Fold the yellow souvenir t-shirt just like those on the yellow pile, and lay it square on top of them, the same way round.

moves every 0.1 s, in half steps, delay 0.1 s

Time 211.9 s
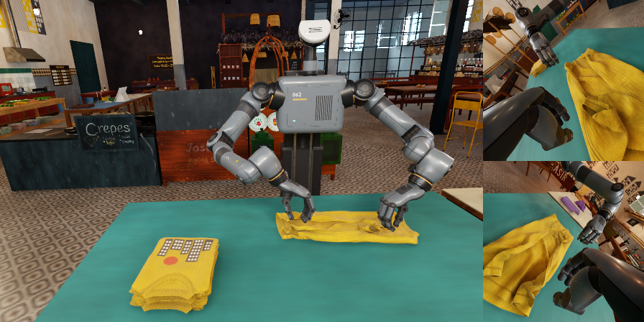C518 R540620450500600490600499494022t517527624i525566625m506566625r486567621e475578528 L614623441500600496599500510014t517469624i525437624m506438625r486437621e675576522

R535516479506500500500t500499500m500501500r500501500 L494516500502500500500t500502500i500499500m500498500r500498500
R529518481506500500500i500501500 L494516500502500500500
R527518485506500500500t500499500m500501500 L494516500502500500500t500502500i500498500m500499500r500498500
R524520489506502500500 L494516500502500500500m500499500
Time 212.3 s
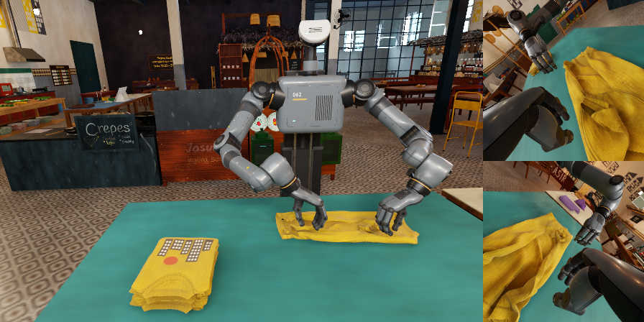C518 R548623445500600495600500495024t517527624i525567625m506567625r486568621e483578520 L613627441500600498599500510018t517471624i525436624m506436625r486435621e673577522

R522522491506502500500 L496518502502500500500
R520528495 L496522504
R518534499 L496524508
R516540507 L496526512
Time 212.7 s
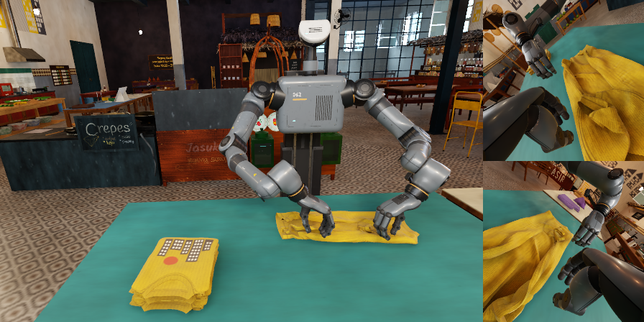C518 R553629443500600500600500494025t517526624i525567625m506568625r486568621e488578517 L612631441500600499599500510020t517472624i525435624m506435625r486434621e671578521

R517540513 L501524516
R513526517 L501516522
R507512520500500500500 L501506526
R501502524 L499500534502500502500
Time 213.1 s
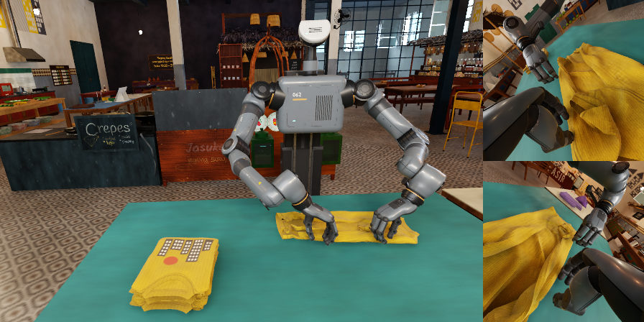C518 R556636445500600500600500494025t517526624i525567625m506568625r486568621e490581518 L612636445500600499599500510020t517472624i525435624m506435625r486434621e672580524

R499500528 L498498542
R497500530e489512522 L500498546500500500500
R499500530 L500498548
R499500530 L500500548
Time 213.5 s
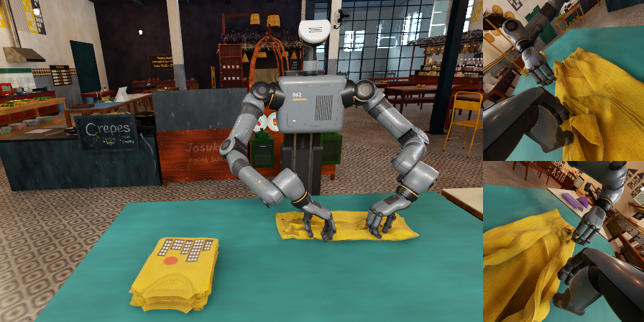C518 R556637451500600500600500494025t517526624i525568625m506568625r486568621e488583522 L612636453500600500599500510020t517472624i525435624m506435625r486434621e676580531

R499500528 L502502546
R499500528 L502502548
R501500528 L502500550
R501500528 L502500550
